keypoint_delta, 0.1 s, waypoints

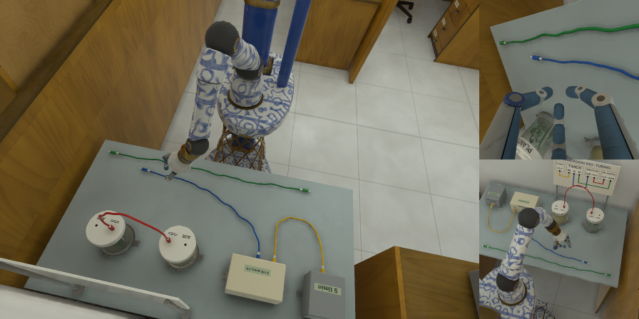R -205 986 533, -48 88 6, 63 39 -68, 25, tips 0 -20 146, 18 10 147, -18 10 147. Base. Camera 1102, 6 85 52, 100 -7 0

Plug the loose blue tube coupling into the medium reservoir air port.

R459472530456455513466485539i500500499m500500500 B500500500
